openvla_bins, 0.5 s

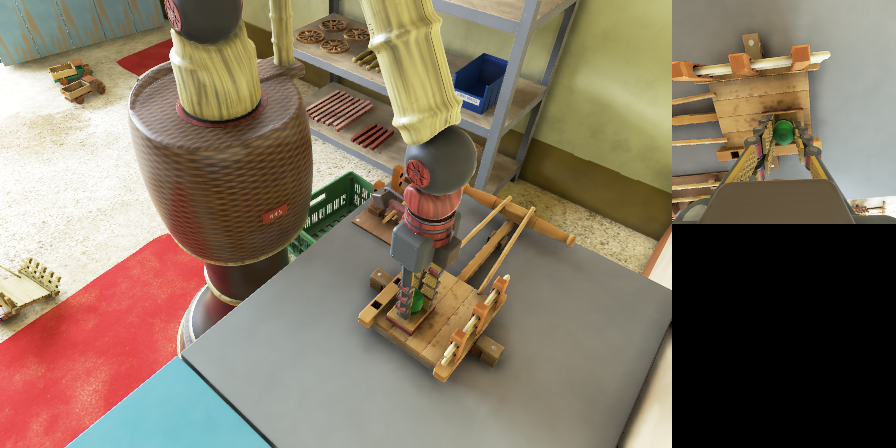R 121 121 754, 0 71 71, -71 50 -50, 28. Base. Camera 689, 0 -71 -71

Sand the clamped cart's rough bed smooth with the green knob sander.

160 103 156 128 128 128 0 128 128 128
